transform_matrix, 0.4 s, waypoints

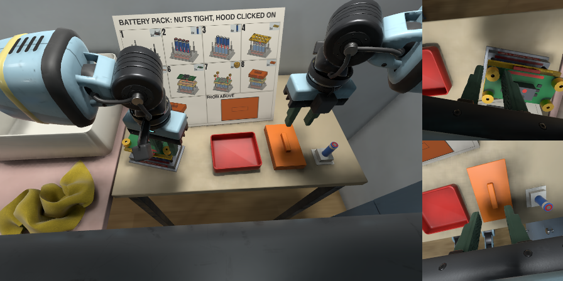R 462 -226 931, 1 0 -100, 1 -100 0, 36. L 423 91 893, 1 0 -100, 31 95 0, 29. Base. Head -3 58. Camera 182 -4 1300, 53 -3 -84, -5 -100 0
right matrix: 1.000 0.013 0.014 0.462 0.013 -1.000 -0.005 -0.226 0.014 0.005 -1.000 0.931; gripper: 0.036
left matrix: -0.952 0.306 0.007 0.423 0.306 0.952 -0.002 0.091 -0.007 0.000 -1.000 0.893; gripper: 0.029
base: 0.000 0.000 0.000
head: -0.051 1.006

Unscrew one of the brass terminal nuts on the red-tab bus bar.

right matrix: 1.000 0.013 0.013 0.462 0.013 -1.000 -0.005 -0.226 0.013 0.005 -1.000 0.931
left matrix: -0.429 0.903 0.008 0.422 0.903 0.429 -0.001 0.091 -0.004 0.006 -1.000 0.893; gripper: 0.013
head: -0.050 1.004
